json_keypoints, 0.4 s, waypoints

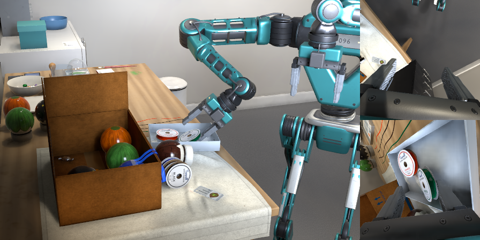R 372 -396 61, 31 -66 -68, -29 61 -73, 66. L 473 -20 280, 0 0 -100, 0 100 0, 94. Camera 1571 145 653, -82 -41 -39, -45 89 1
{"right": {"points": [334.3, -315.8, 142.6, 384.2, -422.0, 92.7, 359.2, -369.1, 29.5]}, "left": {"points": [472.7, -19.5, 399.6, 472.7, 37.4, 279.6, 472.7, -76.6, 279.6]}}

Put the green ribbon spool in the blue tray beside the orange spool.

{"right": {"points": [333.9, -316.0, 143.0, 387.0, -428.1, 100.4, 356.2, -363.0, 22.5]}, "left": {"points": [472.6, -19.5, 399.9, 472.6, 37.5, 279.9, 472.7, -76.5, 279.9]}}
